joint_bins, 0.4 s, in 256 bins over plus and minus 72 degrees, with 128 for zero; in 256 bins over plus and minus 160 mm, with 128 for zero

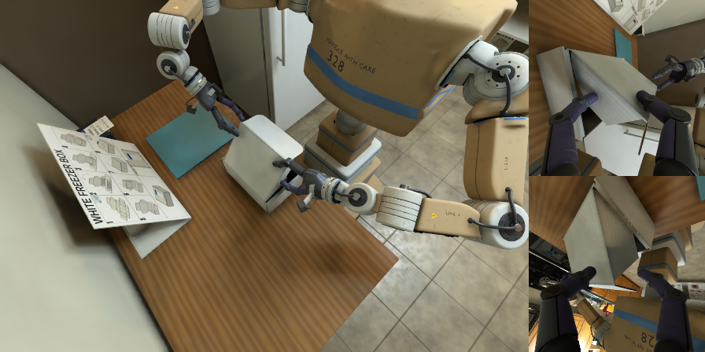R joints 104 33 -97 75 -74 48 -88, 418 -156 1001, -25 62 -75, -70 -65 -30, 62, tips 0 -39 145, 0 39 147. L joints 55 42 -54 109 -46 3 -125, 429 48 970, 22 -88 -42, -5 -44 90, 57, tips 0 37 146, 0 -37 147. Torso joints 468. Base. Camera 634 281 1574, -25 -39 -89, -75 66 -8

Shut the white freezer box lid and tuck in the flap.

137 90 54 84 159 211 148 125 128 128 128 128 128 128 128 128 128 128 128 128 128 112 128 128 128 128 128 128 129 128 128 128
